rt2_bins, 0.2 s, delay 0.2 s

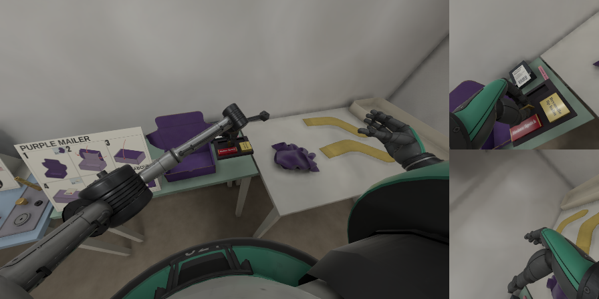R 314 -519 370, 86 50 1, 50 -86 -2, 96, tips 15 -12 123, 21 106 124, 4 106 125, -13 107 122, -28 104 102. L 498 -155 186, -7 -3 -100, -100 1 7, 0, tips 13 -38 124, 22 -51 125, 5 -52 125, -10 -43 56, -22 -41 51. Base. Camera 80 -19 659, 62 -15 -77, -24 -97 0

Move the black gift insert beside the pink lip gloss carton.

0 128 128 113 128 128 128 0 128 128 128 128 128 128 128 128 128 128 128 128 128 128 128 128 128 113 128 128 128 255 128 128 128 128 128 128 128 128 128 128 128 128 128 128 128 128 128 128
